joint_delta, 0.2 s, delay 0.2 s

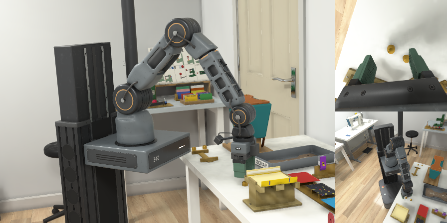R joints -4 38 112 0 30 2, 481 26 52, 0 0 -100, -4 100 0, 69. Torso joints 502. Base. Camera 1114 -1376 543, -54 82 -18, 84 54 -6

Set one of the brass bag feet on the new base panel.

R501514497502486483500 B500500500
